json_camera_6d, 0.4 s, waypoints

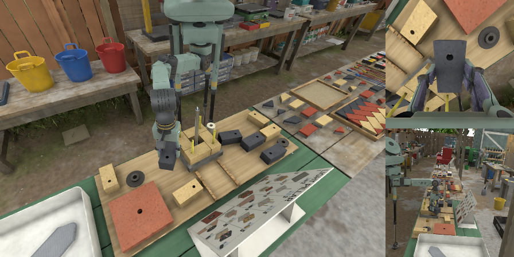R -92 91 698, -2 71 70, -99 -13 10, 54. Base. Camera 715, 1 -71 -70
{"arm": {"position": [-0.092, 0.091, 0.698], "rotation": [-0.162, 0.692, -0.704, -0.987, -0.129, 0.100], "gripper": 0.054}, "base": [0.000, 0.000, 0.000]}

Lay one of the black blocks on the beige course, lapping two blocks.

{"arm": {"position": [-0.086, -0.011, 0.705], "rotation": [-0.583, 0.566, -0.583, -0.812, -0.422, 0.403], "gripper": 0.044}, "base": [0.000, 0.000, 0.000]}
